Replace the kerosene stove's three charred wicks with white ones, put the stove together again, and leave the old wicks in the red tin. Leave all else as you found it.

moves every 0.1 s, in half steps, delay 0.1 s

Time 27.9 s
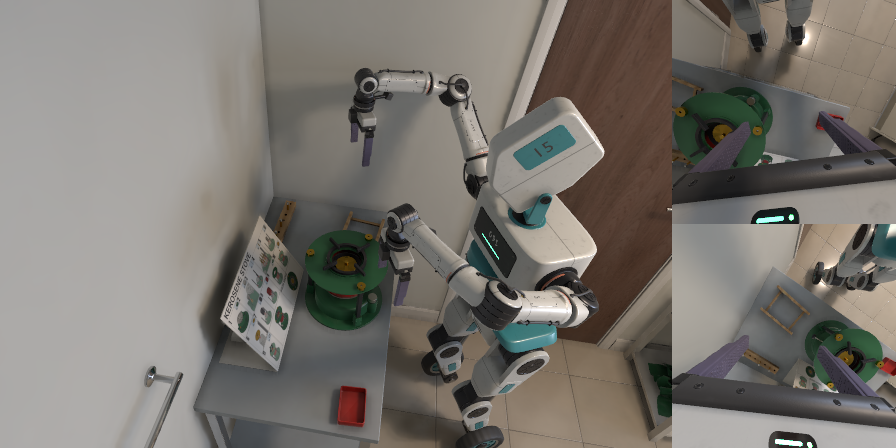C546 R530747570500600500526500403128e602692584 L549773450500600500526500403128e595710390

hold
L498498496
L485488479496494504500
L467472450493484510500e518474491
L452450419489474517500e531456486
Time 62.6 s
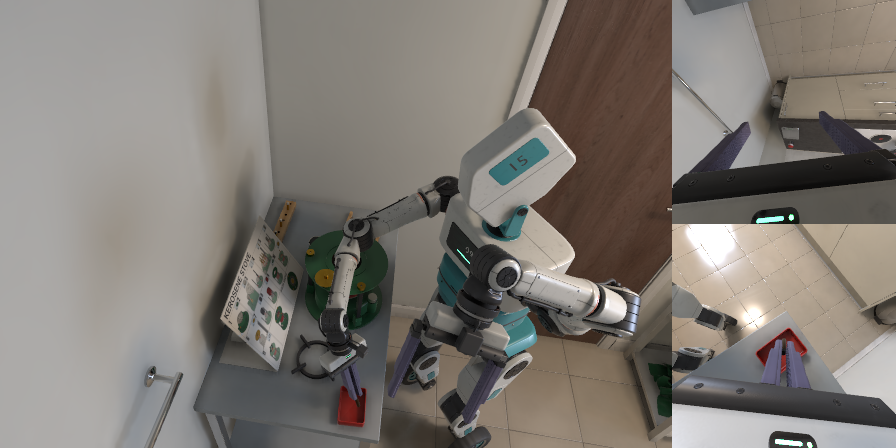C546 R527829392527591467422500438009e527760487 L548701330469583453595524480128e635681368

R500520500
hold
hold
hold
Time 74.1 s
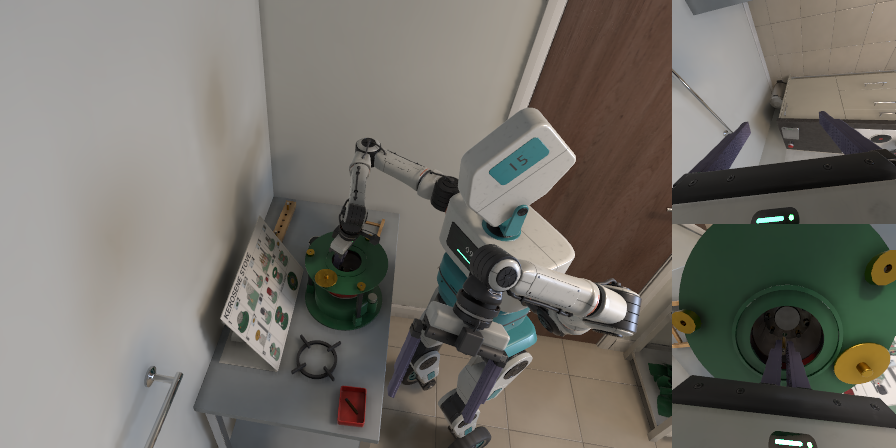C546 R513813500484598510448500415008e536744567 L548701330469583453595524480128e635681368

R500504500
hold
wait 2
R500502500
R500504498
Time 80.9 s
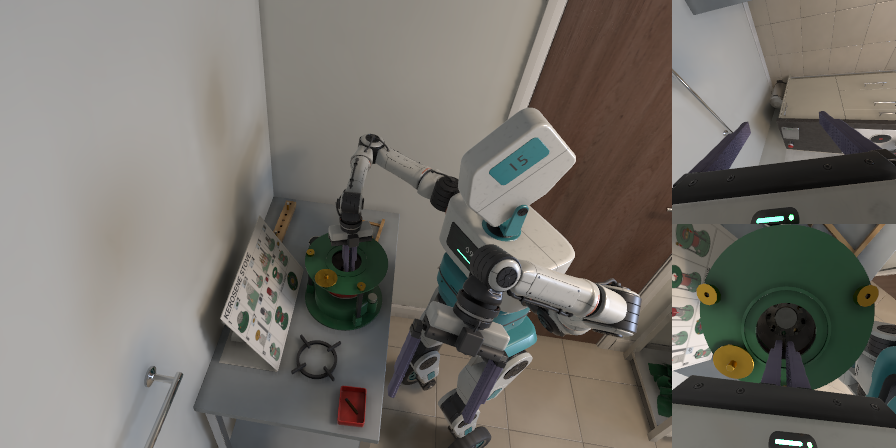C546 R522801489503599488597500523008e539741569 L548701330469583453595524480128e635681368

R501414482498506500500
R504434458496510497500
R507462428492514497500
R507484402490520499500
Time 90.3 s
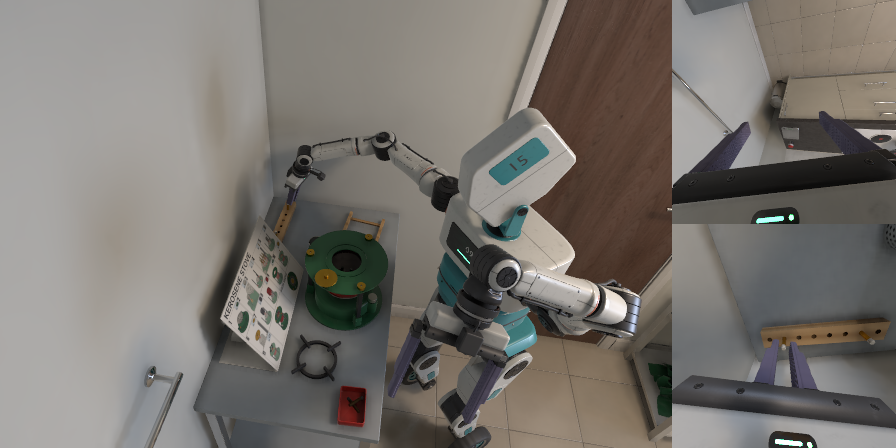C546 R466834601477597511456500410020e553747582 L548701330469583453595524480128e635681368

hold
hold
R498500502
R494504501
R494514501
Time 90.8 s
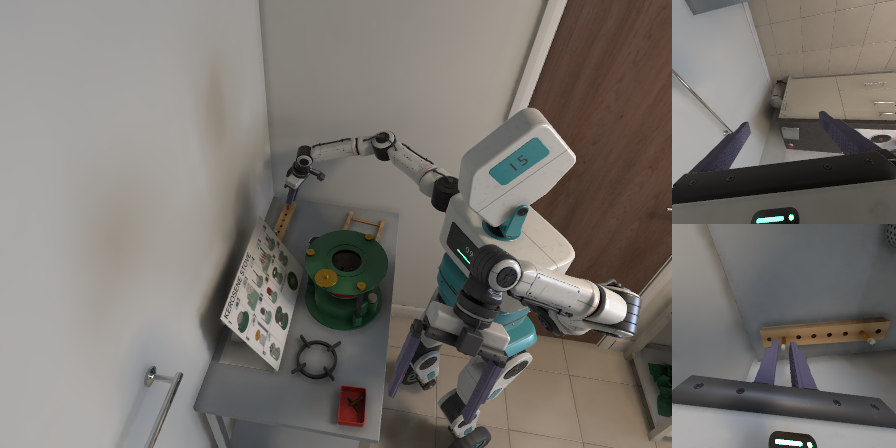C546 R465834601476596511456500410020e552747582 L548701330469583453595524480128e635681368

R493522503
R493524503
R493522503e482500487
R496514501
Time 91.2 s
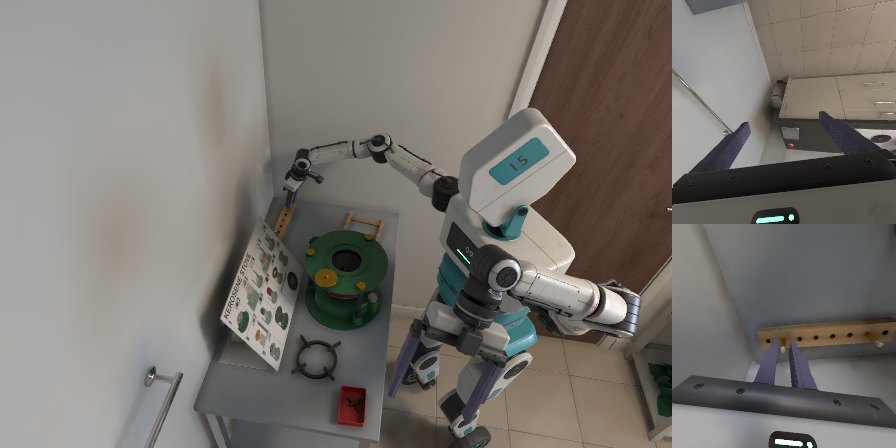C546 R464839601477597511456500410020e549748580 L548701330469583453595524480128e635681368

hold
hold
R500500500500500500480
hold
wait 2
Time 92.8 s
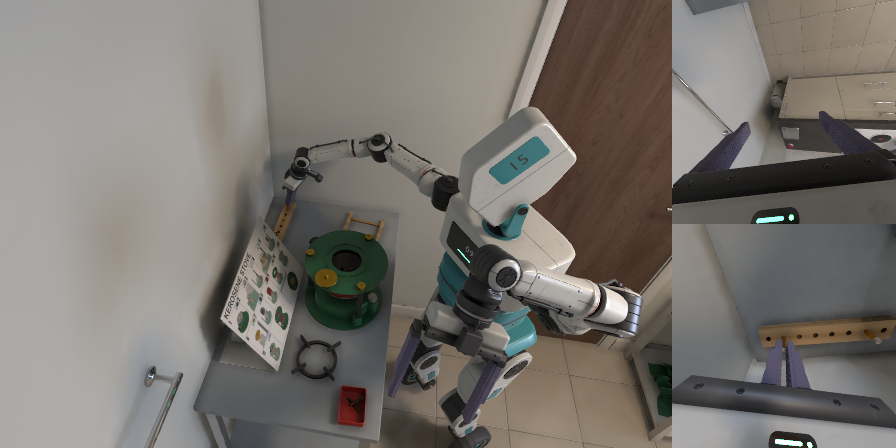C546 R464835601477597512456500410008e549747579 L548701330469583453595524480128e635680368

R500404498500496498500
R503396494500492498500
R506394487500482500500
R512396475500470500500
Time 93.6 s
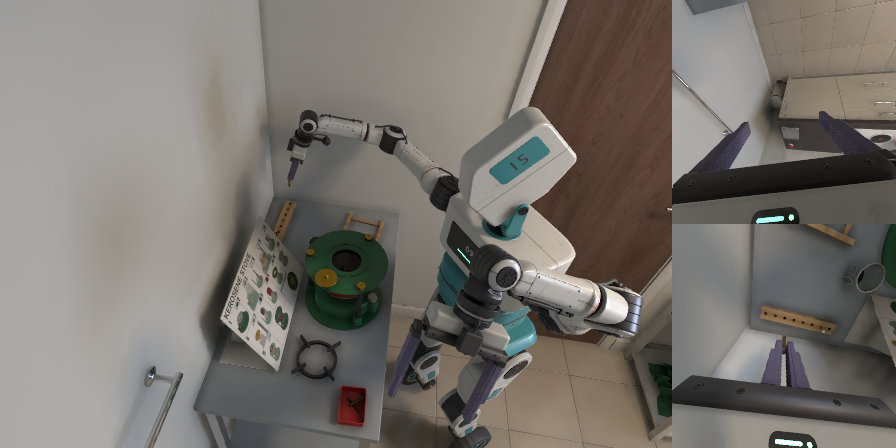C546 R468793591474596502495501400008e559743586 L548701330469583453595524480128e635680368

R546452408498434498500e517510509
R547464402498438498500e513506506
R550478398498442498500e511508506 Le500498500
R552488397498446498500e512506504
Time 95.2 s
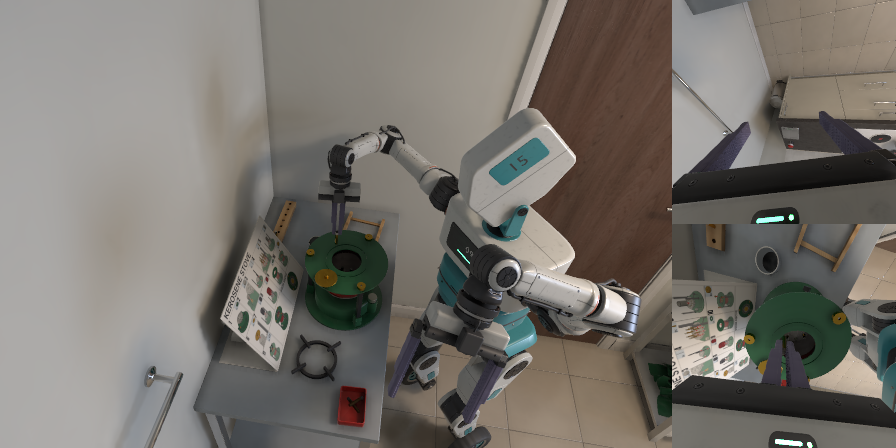C546 R513782506500597475600500499008e555741583 L548701330469583453595524480128e635681368

R540530423498468500500
R529552444498476500500
R518582464498484500500
R507598479498492500500
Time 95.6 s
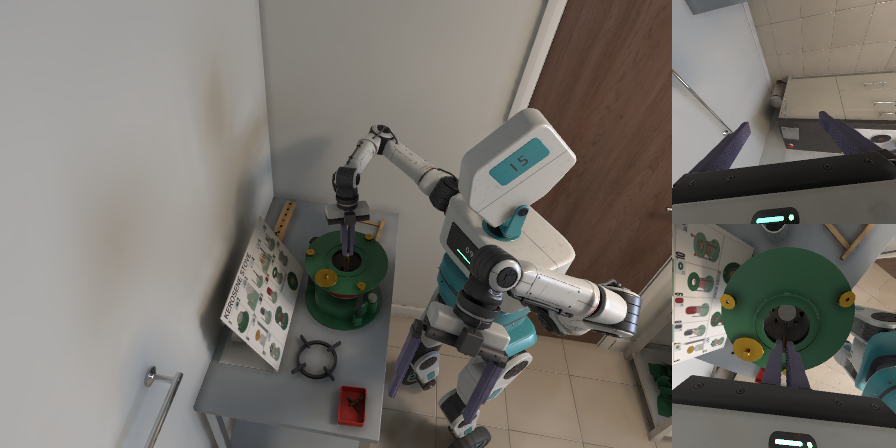C546 R521791491506597475598499521008e546737576 L548701330469583453595524480128e635681368

R504600484
R504590486
R503566492500500502500
R500542498
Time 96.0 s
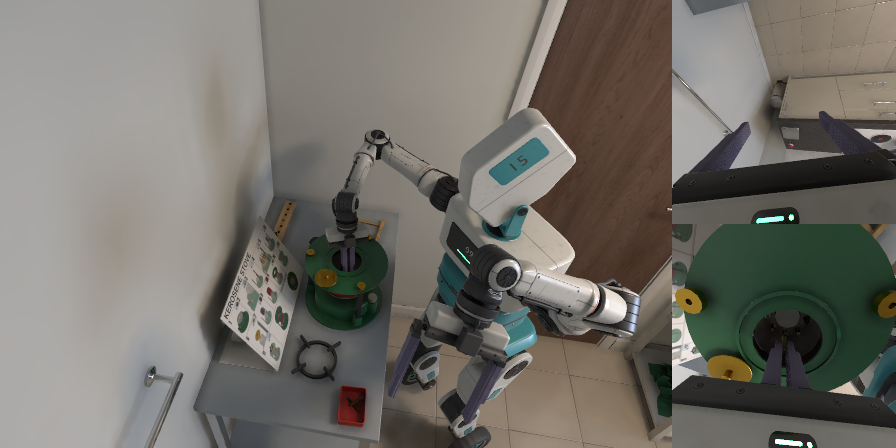C546 R522811487507597475597499524008e544740575 L548701330469583453595524480128e635681368

R500518500
R500506500
hold
hold
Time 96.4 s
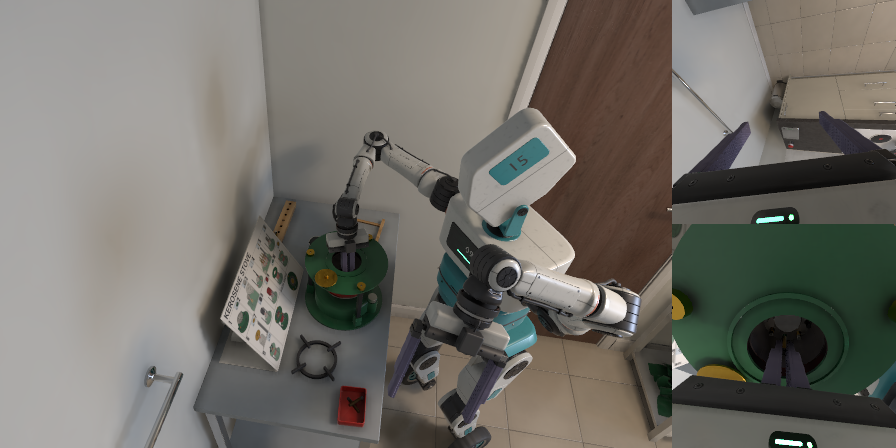C546 R522815487506597475597500524008e544742575 L548701330469583453595524480128e635681368

hold
R500500500
R500504500
R502512500
R502522500
R500530500
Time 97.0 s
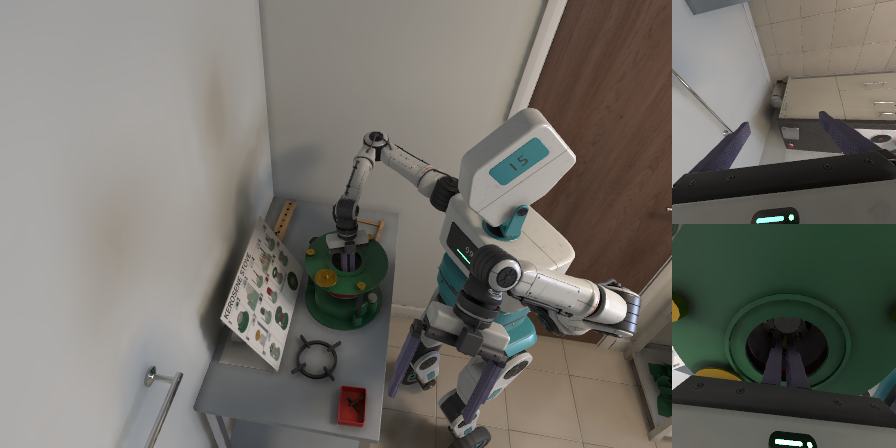C546 R522817487506597475597500524008e543742574 L548701330469583453595524480128e635681368

R500536500
R500534500
R500526500
hold
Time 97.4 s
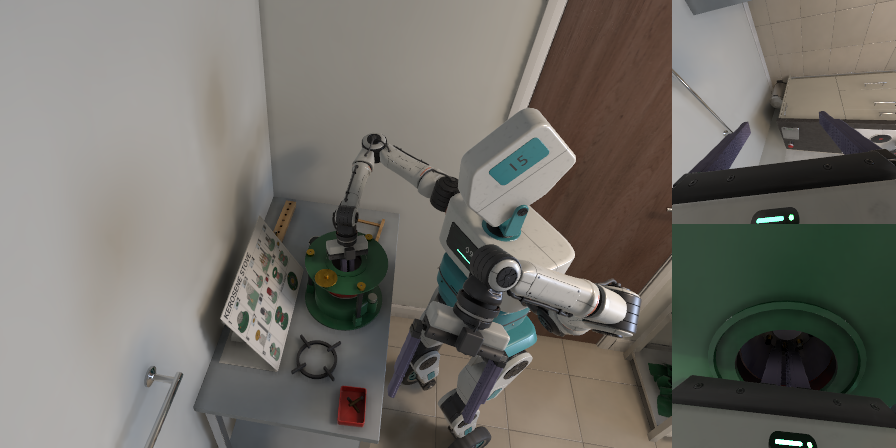C546 R523824487506597475597500524008e543744574 L548701330469583453595524480128e635681368

R500504500
hold
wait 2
R500500500500500500510
R500500500500500500509
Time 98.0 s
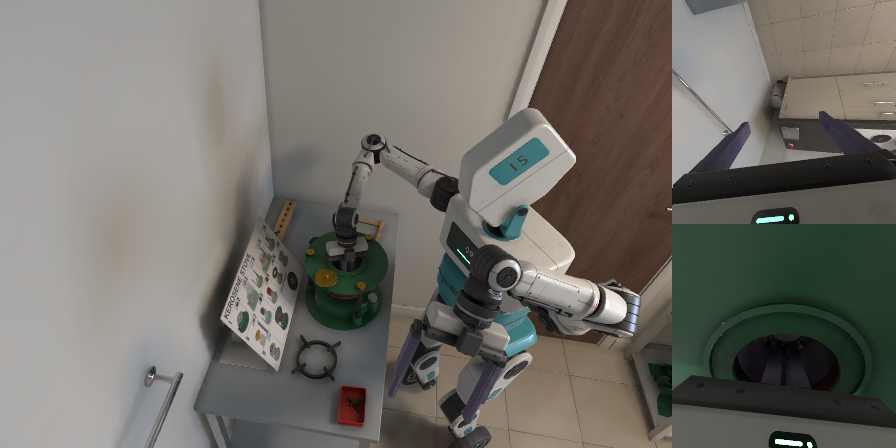C546 R523825487506597475597500524008e542744573 L548701330469583453595524480128e635681368

hold
hold
hold
hold
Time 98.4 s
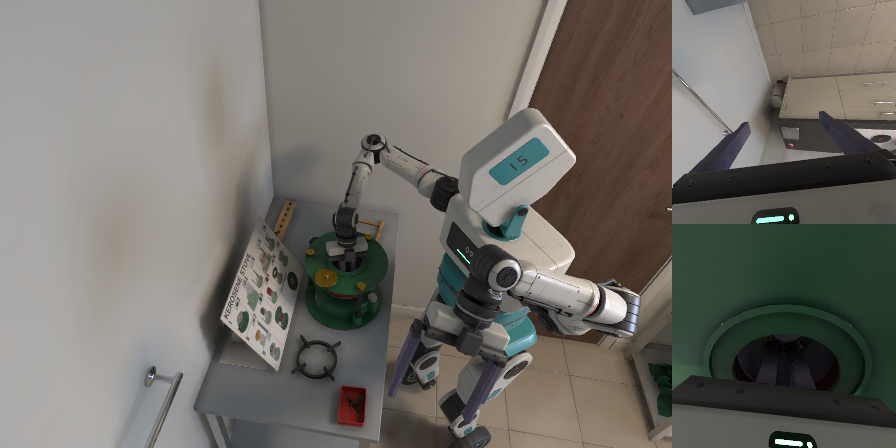C546 R523825487506597475597500524017e542744573 L548701330469583453595524480128e635681368

hold
hold
hold
R499486504
R499472510500496500500
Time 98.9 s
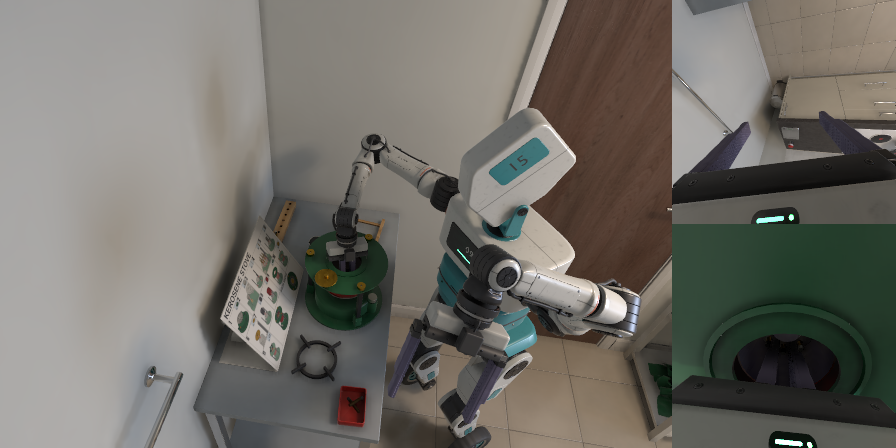C546 R523825487506597475597500524017e542744573 L548701330469583453595524480128e635681368

R504472515502470500500e504486501
R509478520506440503500
R511486520508418503500
R511494520507406505500
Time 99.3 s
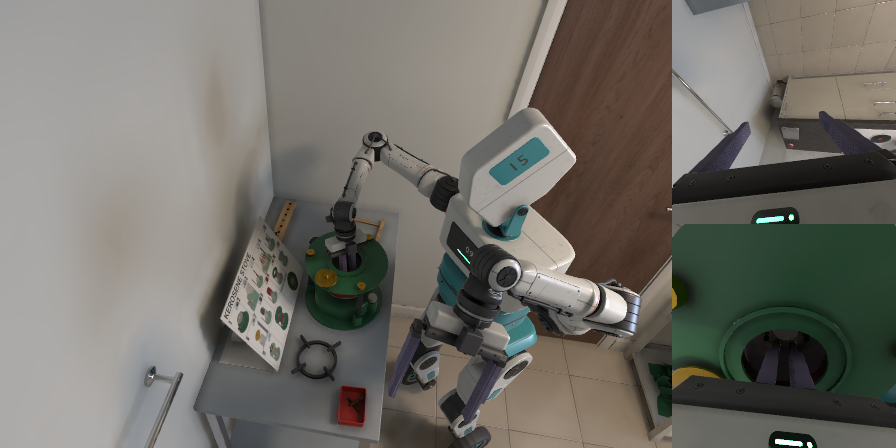C546 R524819491512597480586500552017e543742574 L548701330469583453595524480128e635681368

R509500518505400507500
R509502518505400507500
R510504516503400509500e483490479
R512506516501404508500
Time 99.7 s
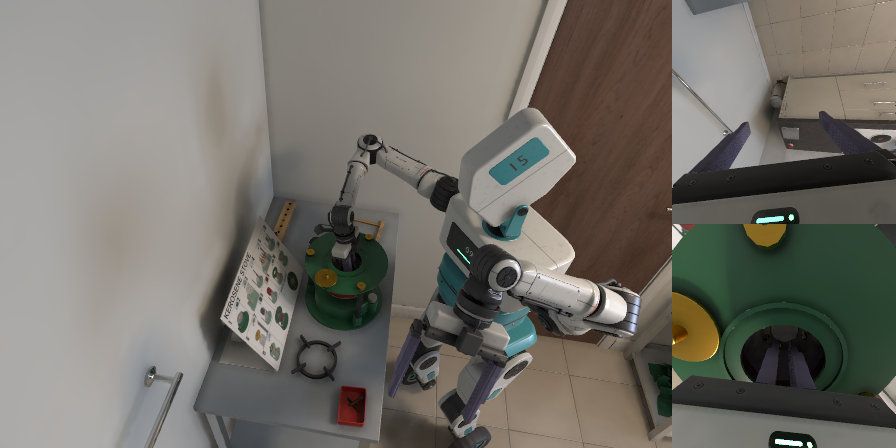C546 R526819495516599495528500596017e538741569 L548701330469583453595524480128e635681368

R512506514501424508500
R512506512499448504500
R507504507500474502500
R502502502500492500500
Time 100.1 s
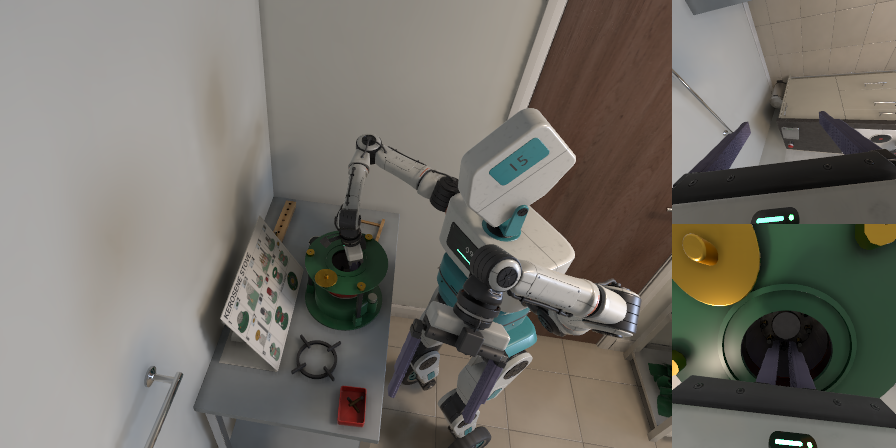C546 R528820497512599503478500598017e537740567 L548701330469583453595524480128e635681368

hold
hold
hold
R500510500
R502520500500500502500
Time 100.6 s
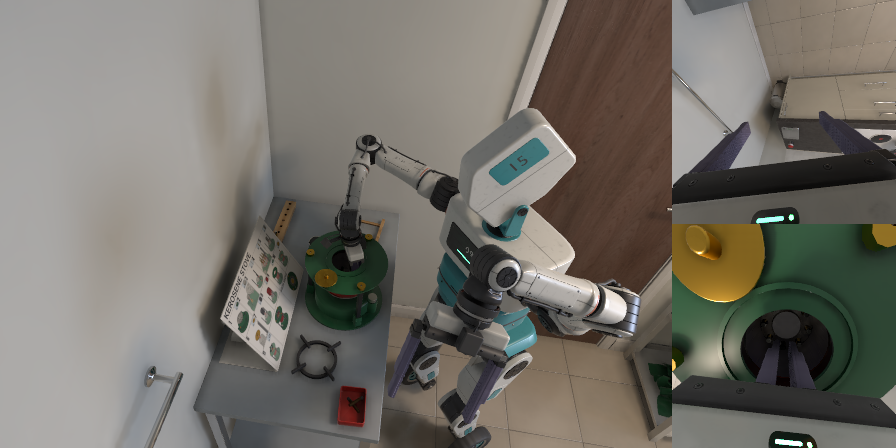C546 R528821497513599503477500597017e537741567 L548701330469583453595524480128e635681368

R504524501
R504520501
R502512498
hold
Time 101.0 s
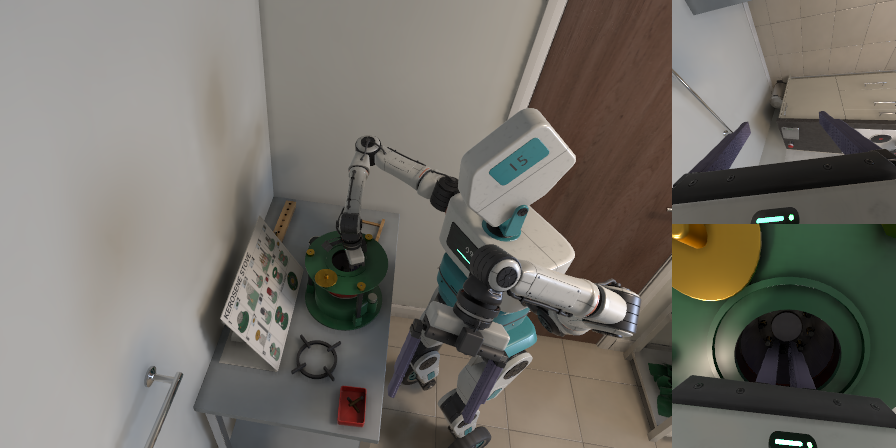C546 R529825498512599503476500597017e537742567 L548701330469583453595524480128e635681368

hold
R500500502500500500483
hold
hold
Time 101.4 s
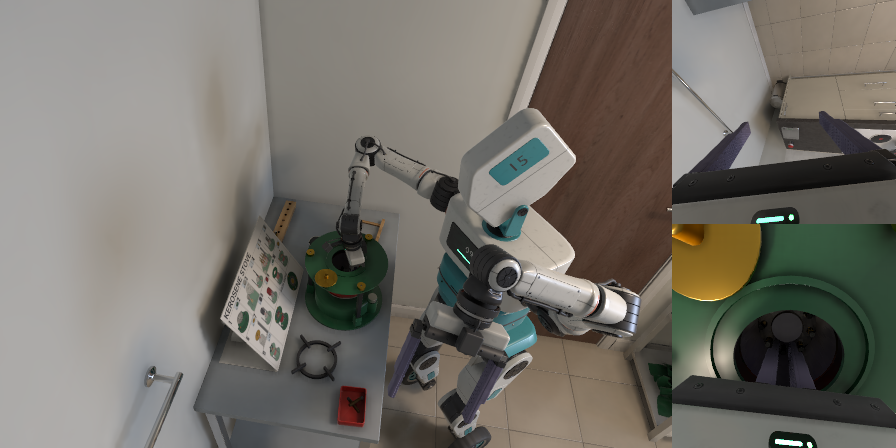C546 R529826497512599503477500597017e537742567 L548701330469583453595524480128e635681368

hold
hold
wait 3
R500486500
R500470500
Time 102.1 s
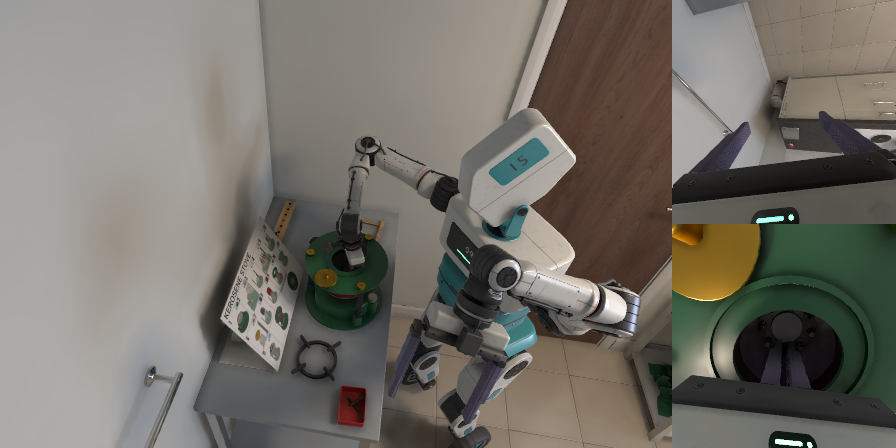C546 R529826498512599503477500597009e537742567 L548701330469583453595524480128e635681368

R500450498
R498432498
R494416499e505472505
R492406499e502468498
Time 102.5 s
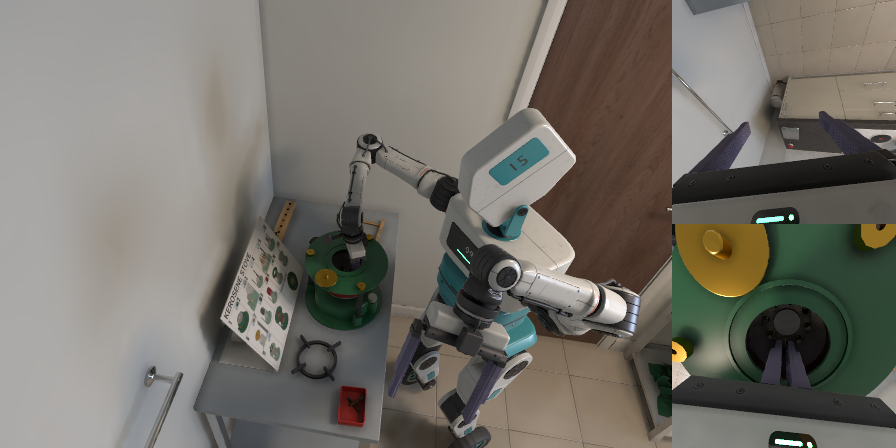C546 R529815497511599503477500597009e538740568 L548701330469583453595524480128e635681368

R490398497e499468494
R491398495500500500500e496468487
R493412481500498502500
R493430463499498504500
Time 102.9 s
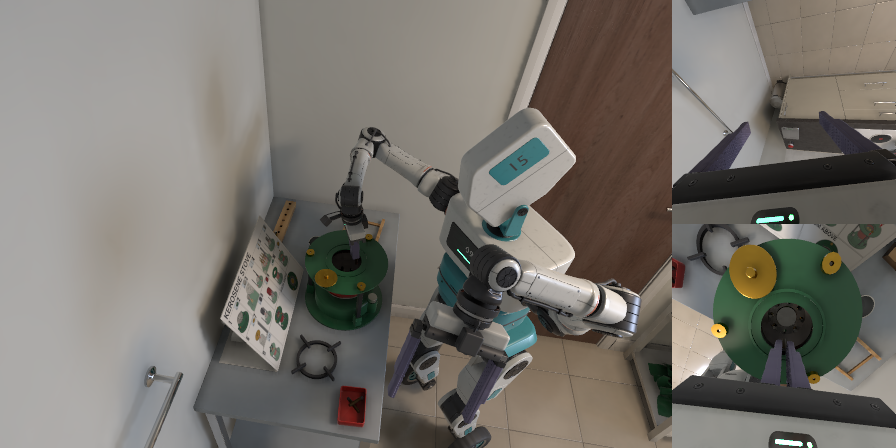C546 R527793497511599502477500597009e538733568 L548701330469583453595524480128e635681368

R496456435499496506500
R497478411499494508500
R497494396497494510500e462466415
R496500392494492511500e469468412
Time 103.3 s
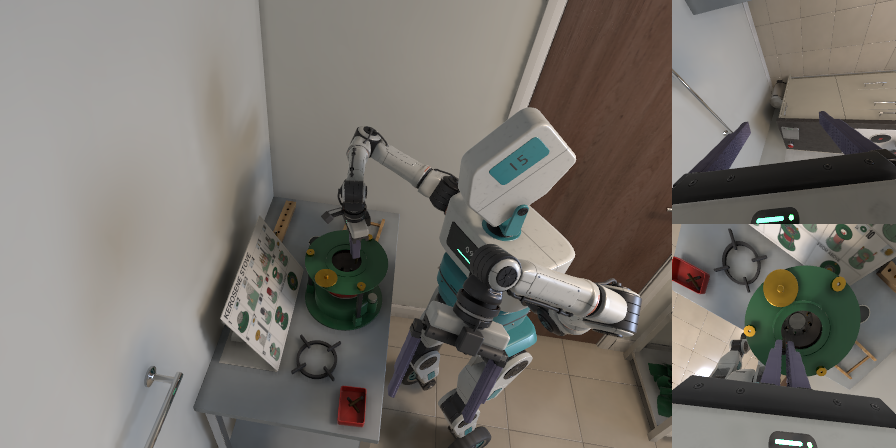C546 R526783484507600503473499596009e531726556 L548701330469583453595524480128e635681368

R498500393494492513500e473474409
R498502391494492513500e478478406
R497502388494492513500e484482405
R496502390494492513500e490484403
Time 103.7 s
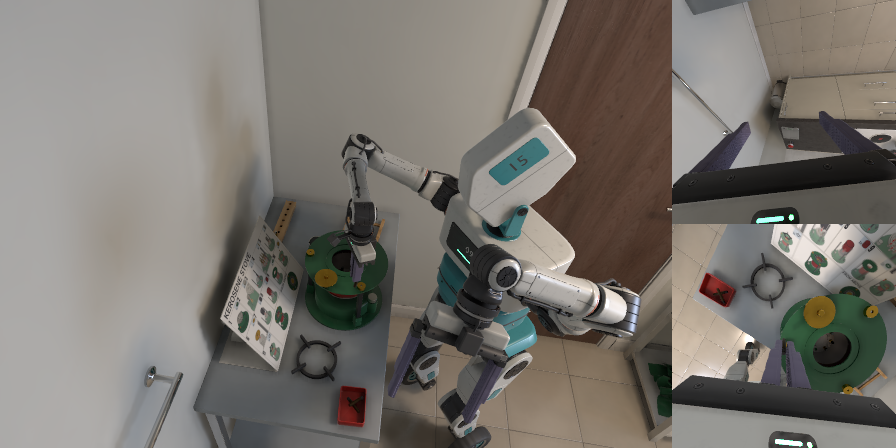C546 R526783460498600500468499595009e525719535 L548701330469583453595524480128e635681368

R496502390494492513500e496490406
R496504390492492515500e502494407
R496510390492490515500e507498410
R496518390492490515500e511502411
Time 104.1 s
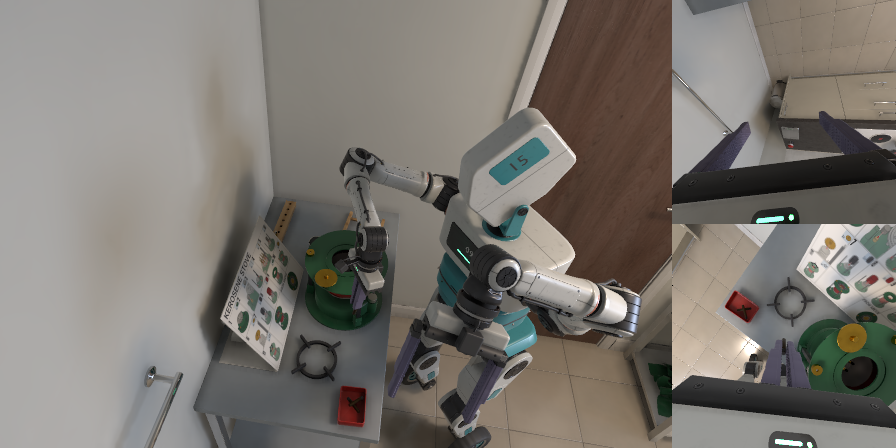C546 R525783436488599496462499593009e524717513 L548701330469583453595524480128e635681368

R496530394492490515500e515510415
R495542400491490517500e516518421
R494556408489488517500e514526431
R494570416489488517500
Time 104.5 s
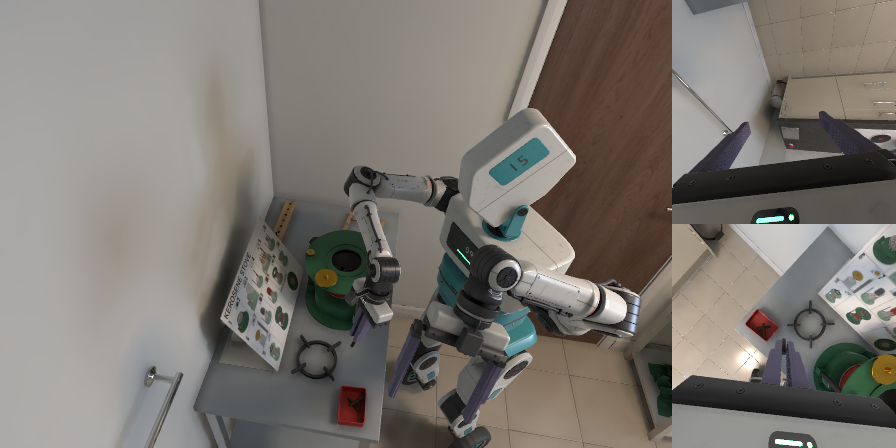C546 R525789413478597490455499590009e527719494 L548701330469583453595524480128e635681368

R494582430489488517500
R494592445489488517500
R494600461490490513500
R496604473493494509500e504552474
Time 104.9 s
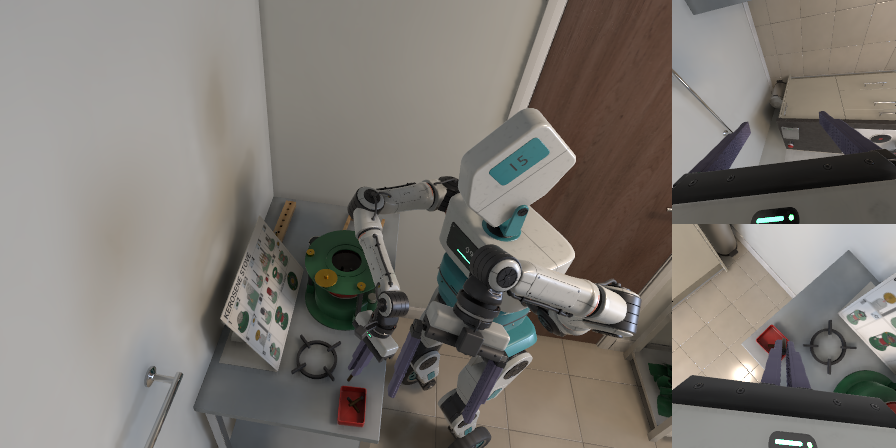C546 R524806397468593481448499585009e530728482 L548701330469583453595524480128e635681368

R496600485495496505500
R497590493
R498568500
R498542502
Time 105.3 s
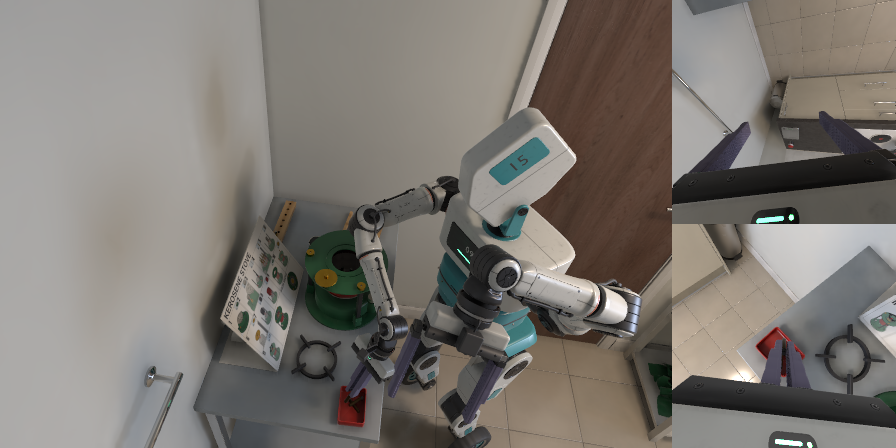C546 R524827393465591477445500584009e531739477 L548701330469583453595524480128e635681368

R500518500
hold
hold
R498500502
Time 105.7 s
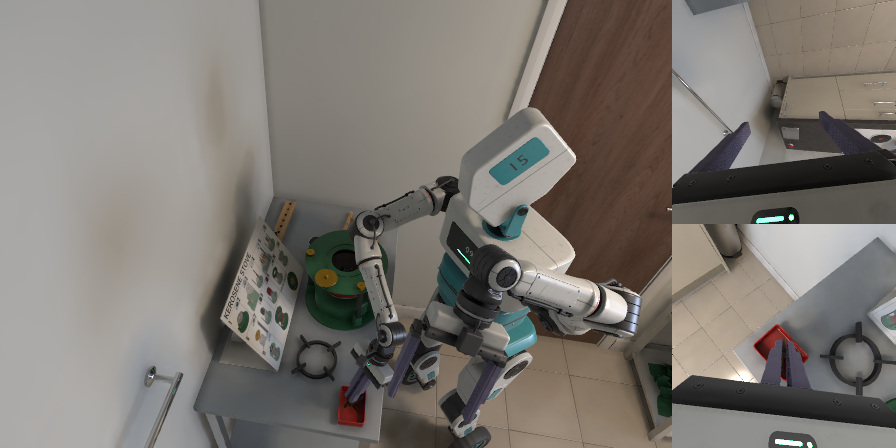C546 R524833393465591477445500583009e531743476 L548701330469583453595524480128e635681368

hold
hold
hold
R495514505
R490528513
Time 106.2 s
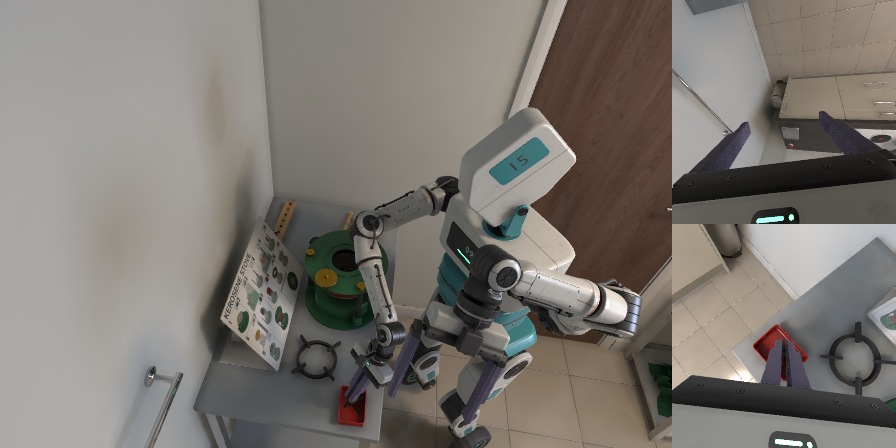C546 R523833393465591477445500583009e531743476 L548701330469583453595524480128e635681368

R490536511
R495534505500500500511
R497520504
hold
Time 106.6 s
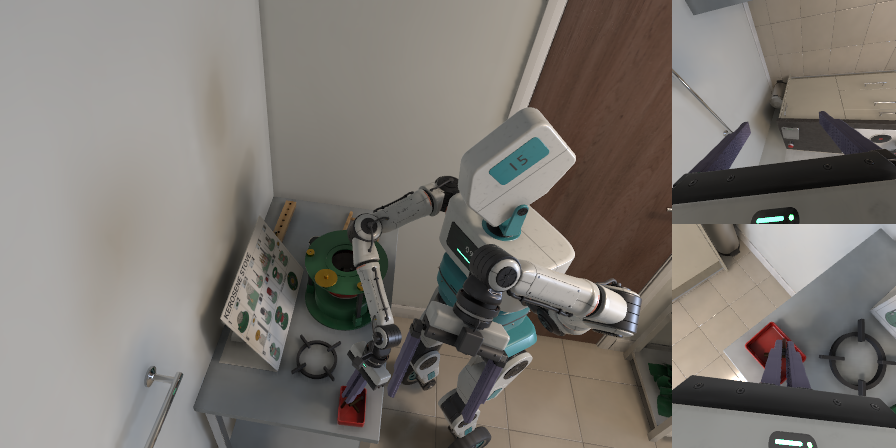C546 R522840395465591477445500584009e531747477 L548701330469583453595524480128e635681368

R500500500
hold
hold
R500486500
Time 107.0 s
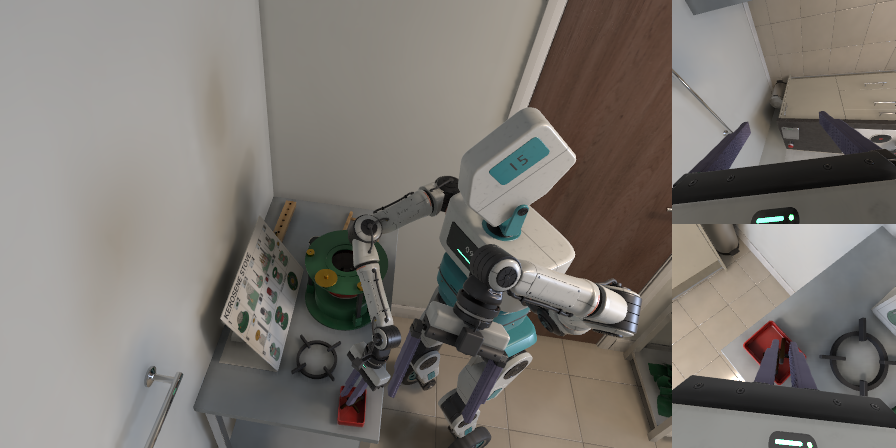C546 R521841395465591477445500584020e531747477 L548701330469583453595524480128e635681368

R500468500e495476503
R498442502500502500500e497458506
R497422508500506500500 Le500500502
R495404518500516498500
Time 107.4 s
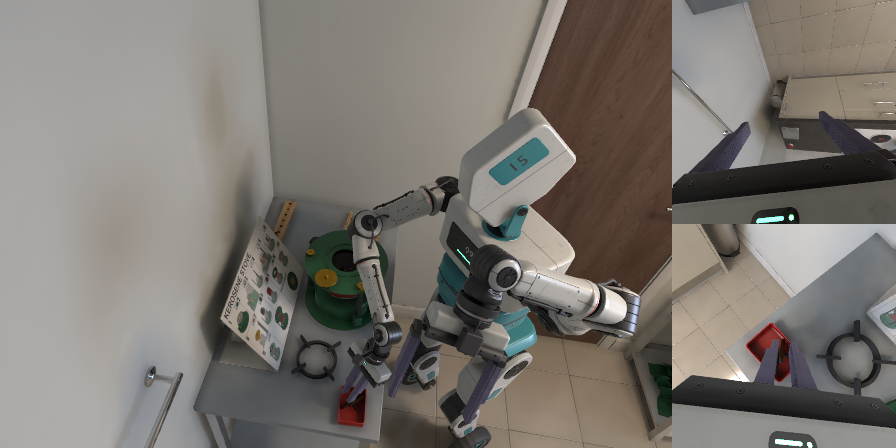C546 R521834395465591477446500584020e530742478 L548701330469583453595524480128e635681368

R490398529503526496500
R485404546503538494500
R479410560503550492500
R475422575503562490500
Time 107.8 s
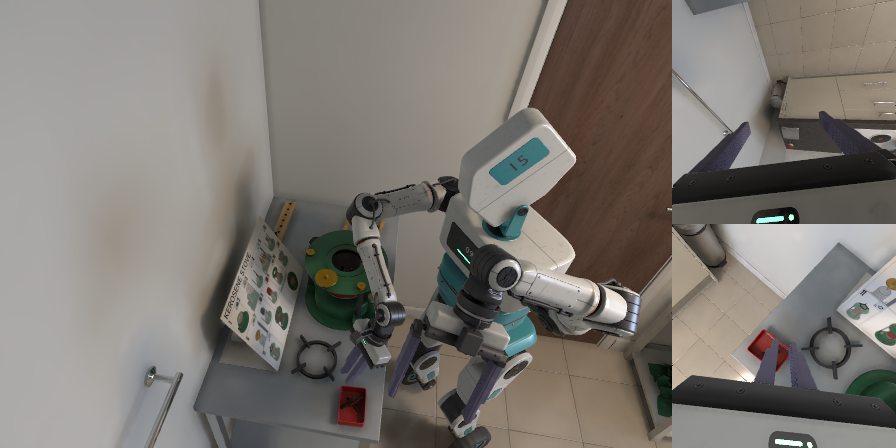C546 R519813402463592484462500593020e529730483 L548701330469583453595524480128e635681368

R473434587504570488500e495462536
R469450597502572488500e491468547
R469462600500570490500e485478558
R466476606500566490500e484486568
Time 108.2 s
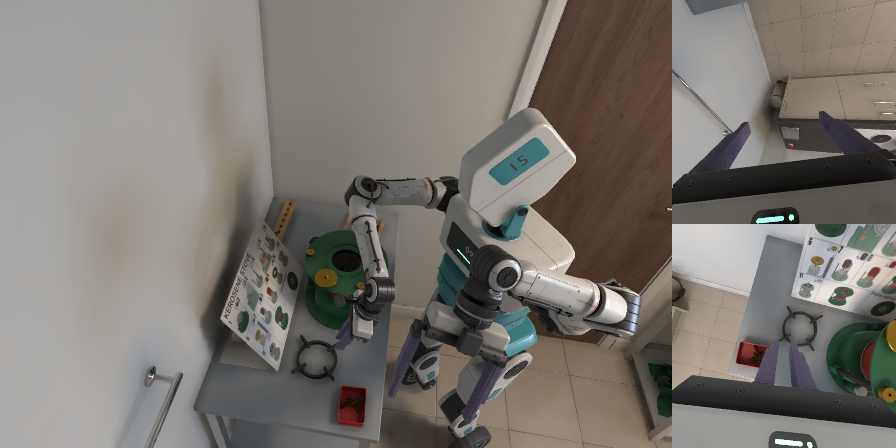C546 R513798420468595503511501599020e527722492 L548701330469583453595524480128e635681368

R466486606497564491500
R466494606497560491500
R466498606497556491500
R466500604495554493500e493504586
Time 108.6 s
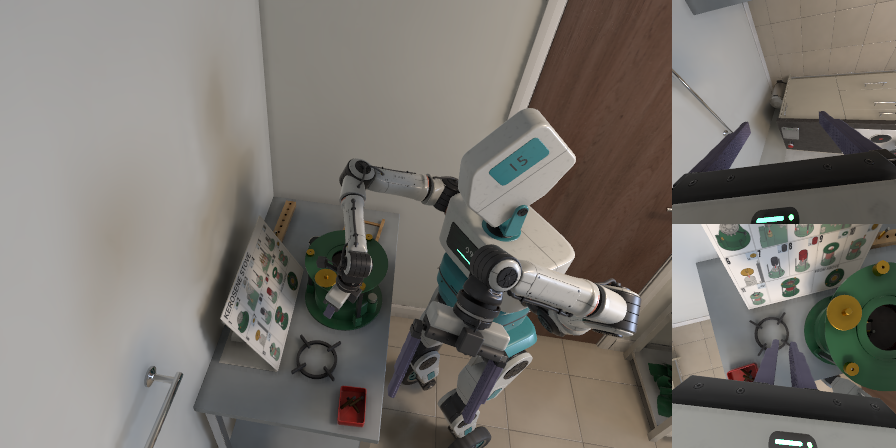C546 R506794443478597514556501583020e523720508 L548701330469583453595524480128e635681368

R466500604495556495500e499502585
R464500602495556495500e504508583
R464502602495554495500e510510584
R464502602495554495500e514512583
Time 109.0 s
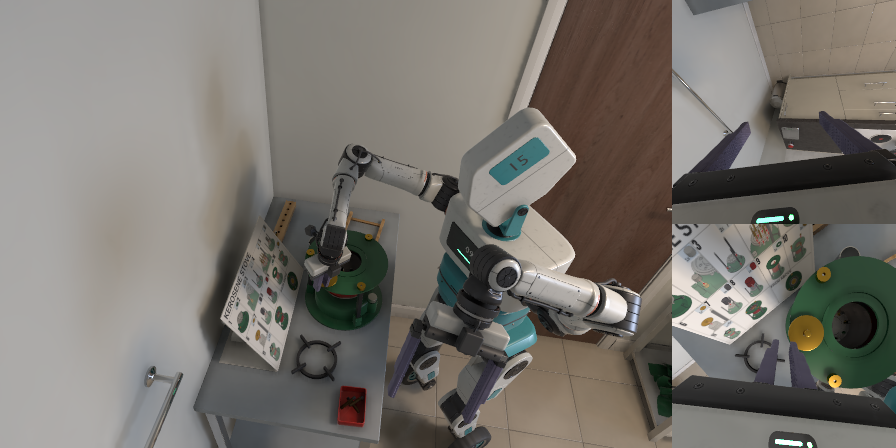C546 R499794465489598516585501553020e523722528 L548701330469583453595524480128e635681368

R464500602492556497500e518514582
R464500602492556499500e523514578
R464500602494554499500e525516573
R463500600494554499500e528516567
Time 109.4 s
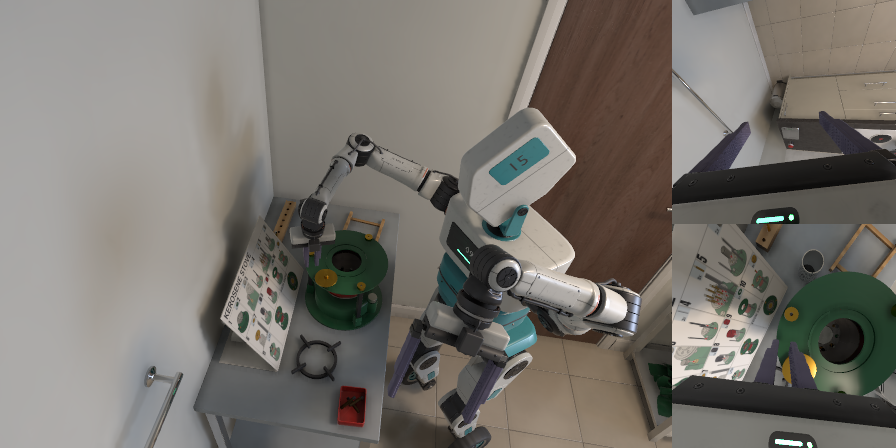C546 R491794488498599512599500513020e527724546 L548701330469583453595524480128e635681368

R463500600492556501500
R461500599491556503500
R461500599493554503500
R461504599493554503500
